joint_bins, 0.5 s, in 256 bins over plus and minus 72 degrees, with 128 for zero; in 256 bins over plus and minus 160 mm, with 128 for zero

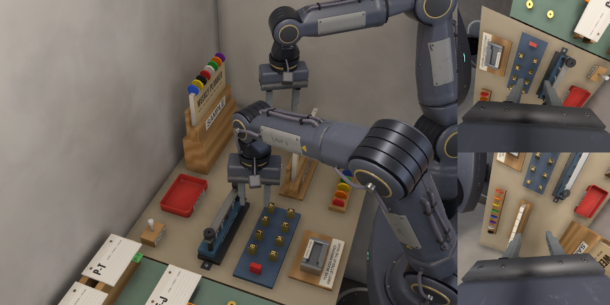R joints -30 22 -10 83 -15 84 90, 453 -123 267, -1 0 -100, 91 41 -1, 50. L joints -13 26 9 94 -24 71 -45, 452 116 180, -1 0 -100, 98 21 -1, 42. Torso joints 460. Base. Camera 247 808 962, 27 -70 -66, -94 -33 -3

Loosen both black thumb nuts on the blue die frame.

116 159 113 112 143 116 220 97 151 144 145 109 115 132 13 97 128 128 128 128
